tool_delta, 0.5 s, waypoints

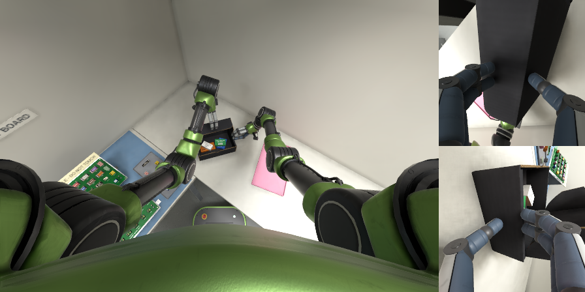R 100 836 488, -85 46 -25, -44 -89 -13, 25, tips 0 -22 146, 12 21 147, -12 21 147. L -37 676 480, 11 93 -35, -26 37 89, 46, tips 0 32 145, 12 -31 147, -12 -32 147. Base. Head 0 63. Camera 903, 0 89 45, 100 0 0

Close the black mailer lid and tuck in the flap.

R501494504501500501485t500500499i500486496m500486496 L501469552427501499482t500495499i500505499m500504499 B500500500 E501500
